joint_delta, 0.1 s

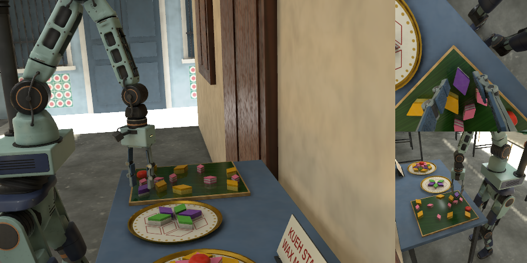R joints -11 26 -13 139 17 17 100, 342 -7 58, -1 -1 -100, -89 46 0, 54. Torso joints 428. Base. Camera 489 -1303 524, 3 97 -24, 100 -5 -5

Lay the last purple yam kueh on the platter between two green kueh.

R520527521499516472485500 B500500500
